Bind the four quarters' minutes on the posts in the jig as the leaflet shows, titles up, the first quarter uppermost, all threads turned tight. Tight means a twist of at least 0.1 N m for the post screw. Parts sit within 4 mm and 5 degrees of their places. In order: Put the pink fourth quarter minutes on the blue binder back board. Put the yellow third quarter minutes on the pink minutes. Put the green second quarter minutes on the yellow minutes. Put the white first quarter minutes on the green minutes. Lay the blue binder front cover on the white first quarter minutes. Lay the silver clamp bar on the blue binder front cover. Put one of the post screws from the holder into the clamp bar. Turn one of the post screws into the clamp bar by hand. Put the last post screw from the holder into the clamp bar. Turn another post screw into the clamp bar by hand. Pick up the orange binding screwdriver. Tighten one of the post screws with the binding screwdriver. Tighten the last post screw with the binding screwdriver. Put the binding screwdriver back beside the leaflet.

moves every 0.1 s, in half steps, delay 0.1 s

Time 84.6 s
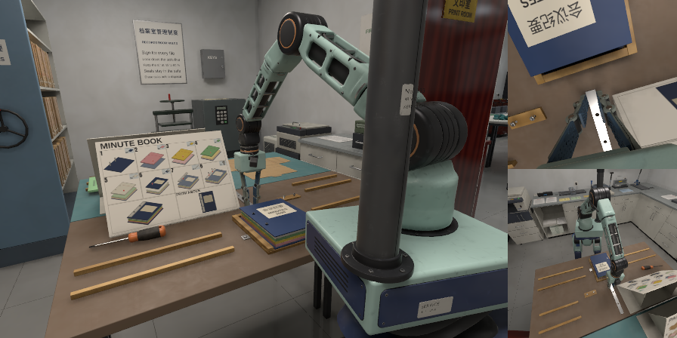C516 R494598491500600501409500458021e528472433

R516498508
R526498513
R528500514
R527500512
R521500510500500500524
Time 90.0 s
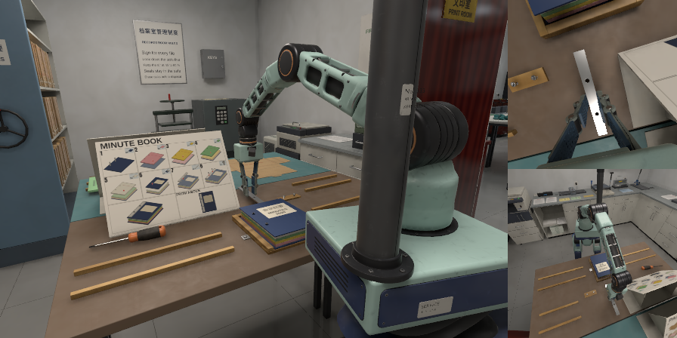C516 R492594513500600500410500457021e528486442

hold
hold
hold
hold
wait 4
R505474468
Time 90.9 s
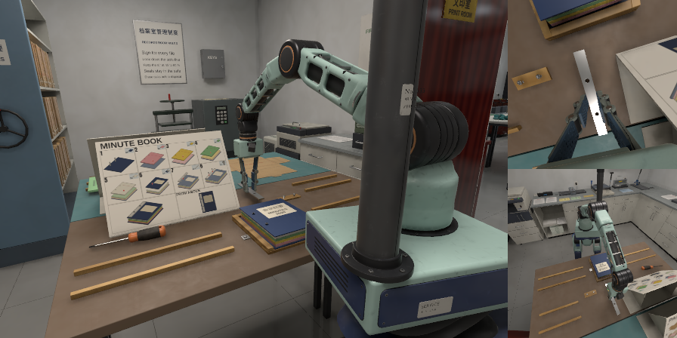C516 R492591513500600500410500457021e529484442

R510446436502498500500
R511432424501498498500
R510438422
R508448422497498497500
R509454416
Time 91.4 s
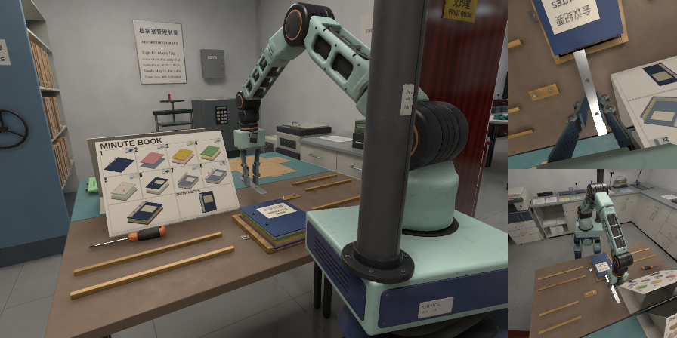C516 R494579498500600502410501456021e532465430

R512468411
R513482407499498496500
R513488405
R511494405
R511508407498498499500
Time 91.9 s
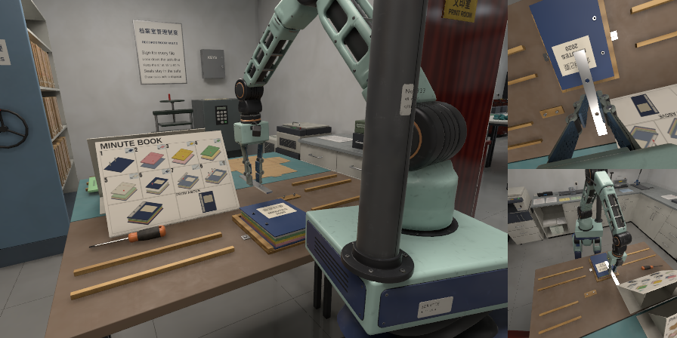C516 R497571473502600503411503455021e536449413

R512524411499498496500
R511536413499498496500
R509544416
R508540428
R508532447500498498500
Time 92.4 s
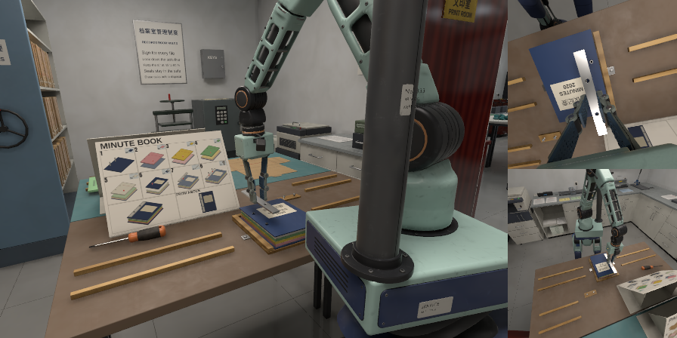C516 R500578449504600503412505453021e536443403

R505518470
hold
hold
hold
R496508499501502498500
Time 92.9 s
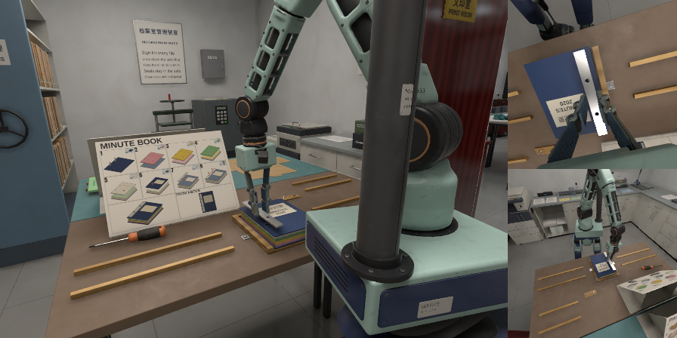C516 R501582442505600503412506453021e535443401

R493516497505502495500
R493518497504500493500
R495514497503500495500
R500508500
R502504501
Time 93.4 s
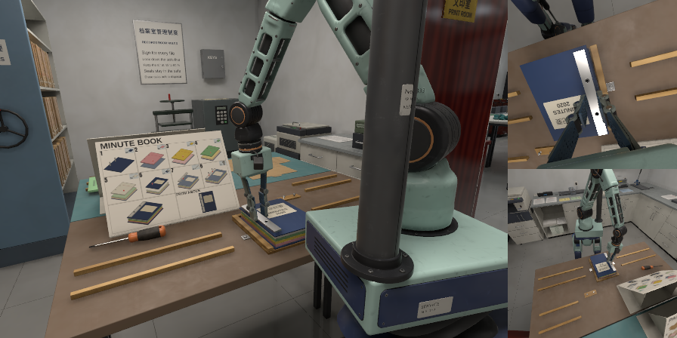C516 R500586441509599505412510454021e530445401

R504504501
R505504503
hold
R503504503
R501504504
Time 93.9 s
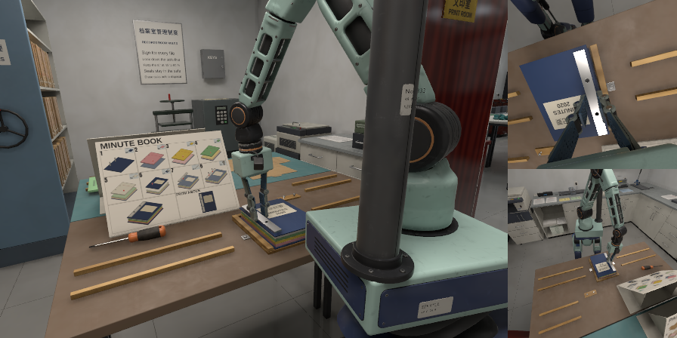C516 R500586441509599505412510454021e530445401

R501504504500500500500
R500502502497500505500
R502502501494500510500
R502502501493500512500
R502502500494502512500
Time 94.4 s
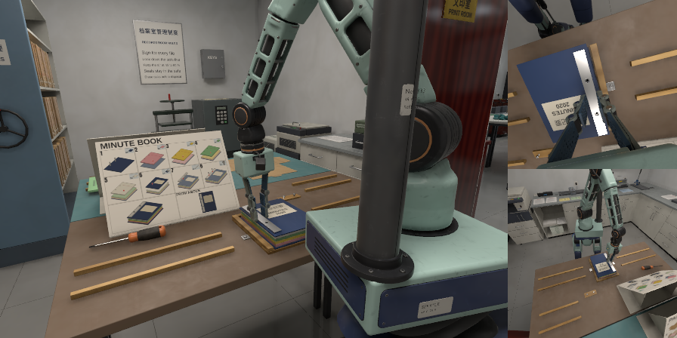C516 R500586442505600503412506453021e532445403

R500502500
R500502500499500502500
hold
hold
R500502500500500500513
